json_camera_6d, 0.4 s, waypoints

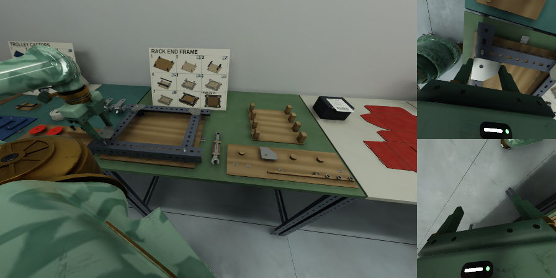R 487 328 15, 1 70 71, -74 -48 47, 110. L -375 -32 492, 0 69 72, 12 -72 69, 57. Base. Head 42 46. Camera 447, 0 -70 -72
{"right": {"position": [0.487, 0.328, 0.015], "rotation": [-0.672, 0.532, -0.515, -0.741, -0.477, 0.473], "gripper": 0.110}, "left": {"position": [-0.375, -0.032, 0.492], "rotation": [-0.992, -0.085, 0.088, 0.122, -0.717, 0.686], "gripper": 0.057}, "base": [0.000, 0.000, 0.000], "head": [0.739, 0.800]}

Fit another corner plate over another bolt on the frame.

{"right": {"position": [0.487, 0.328, 0.015], "rotation": [-0.672, 0.532, -0.515, -0.741, -0.477, 0.473], "gripper": 0.110}, "left": {"position": [-0.377, -0.030, 0.494], "rotation": [-0.993, -0.085, 0.085, 0.121, -0.718, 0.686], "gripper": 0.052}, "base": [0.000, 0.000, 0.000], "head": [0.737, 0.799]}
